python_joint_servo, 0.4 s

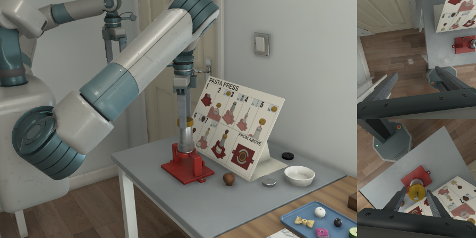R joints 128 6 -124 94 -49 65 110, 573 19 195, 0 0 -100, 70 71 0, 69. L joints 143 59 -123 101 117 -100 36, 517 425 320, 0 0 -100, 0 -100 0, 128. Torso joints 614. Base. Camera -90 -999 651, 50 80 -35, 84 -54 -4
right.servo_j([2.237, 0.111, -2.169, 1.635, -0.864, 1.129, 1.927])
right.gripper.move(0.069)
left.servo_j([2.495, 1.038, -2.145, 1.762, 2.039, -1.738, 0.634])
left.gripper.move(0.128)
torso.move(0.614)
base.move(0.000, 0.000, 0.000)

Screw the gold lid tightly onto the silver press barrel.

right.servo_j([2.114, 0.181, -1.985, 1.639, -1.034, 1.266, 1.062])
left.servo_j([2.495, 1.038, -2.146, 1.763, 2.039, -1.737, 0.634])
